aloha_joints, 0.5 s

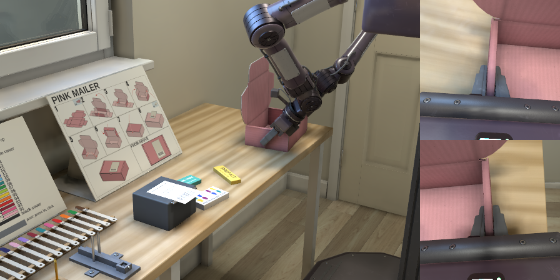R joints 34 41 -99 97 18 -51 77, 427 -110 26, 63 7 -78, 11 -99 0, 9. L joints 61 25 -130 97 -12 -68 141, 403 99 27, 64 7 -77, 11 -99 0, 10. Torso joints 806. Base. Camera -361 1713 713, 48 -80 -36, -86 -52 1
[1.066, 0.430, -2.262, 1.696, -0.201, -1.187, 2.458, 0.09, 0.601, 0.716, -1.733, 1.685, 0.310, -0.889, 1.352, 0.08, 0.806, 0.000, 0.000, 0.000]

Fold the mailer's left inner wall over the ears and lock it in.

[1.064, 0.431, -2.263, 1.697, -0.189, -1.187, 2.451, 0.06, 0.602, 0.713, -1.752, 1.675, 0.343, -0.882, 1.338, 0.00, 0.804, 0.000, 0.000, -0.001]
